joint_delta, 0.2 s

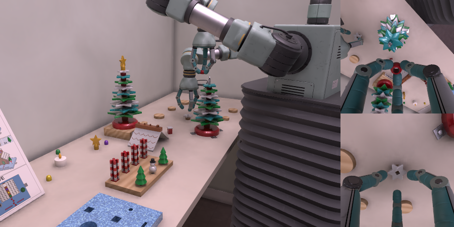R joints 85 10 -95 70 -123 99 125, 570 -22 64, 0 1 -100, 9 100 1, 42, tips 0 -29 147, 25 14 147, -25 14 147. L joints 118 28 -98 115 -98 102 -128, 402 91 276, 0 0 -100, -100 1 0, 17, tips 0 15 146, 15 -9 147, -15 -8 146. Torso joints 330. Base. Camera -307 996 455, 67 -68 -30, -71 -70 1

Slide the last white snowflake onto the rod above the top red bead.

R501499500499500500500499t500500500i500500500m500500499 L490445514481503491517485t500493496i489506494m511505495 B500500500
